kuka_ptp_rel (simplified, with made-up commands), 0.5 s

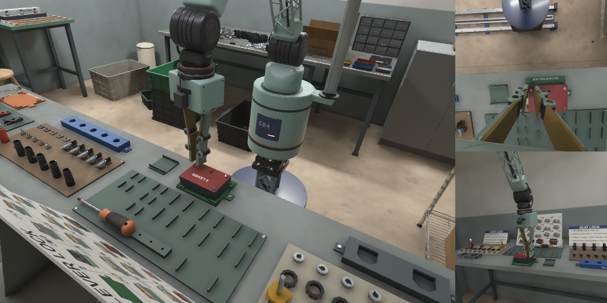R joints -2 32 114 0 35 -168, 715 20 925, 0 0 -100, 19 98 0, 17. Torso joints 69. Base. Camera 1243 420 1386, -72 -41 -56, -52 85 5

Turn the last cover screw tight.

PTP_REL {A1 0.03, A2 0.34, A3 0.04, A4 0.08, A5 -0.35, A6 -0.39}
GRIP(13.9)
